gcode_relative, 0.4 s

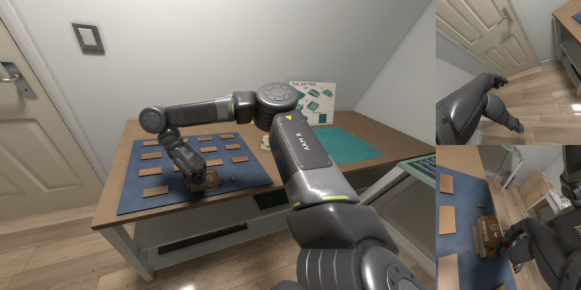R 428 -213 77, 0 0 -100, -89 -45 0, 11, tips 15 33 124, 24 59 125, 6 59 125, -10 40 63, -21 39 57. L 405 450 288, 0 0 -100, -100 0 0, 96, tips 15 12 123, 21 -106 124, 4 -106 125, -13 -107 122, -28 -104 102. Base. Head -38 30. Camera 152 -54 471, 59 -53 -61, -60 -79 11

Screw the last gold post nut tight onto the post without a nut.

T1 G91 G1 X0.1 Y-0.6 Z-0.1 A-0.1 B-0.1 C-43.8 S0.0
T1 M100 (ring) 0.1 -0.1 -4.2
T1 M100 (little) -0.5 0.5 -2.7
T2 G91 G1 X0.1 Y-0.4 Z0.1
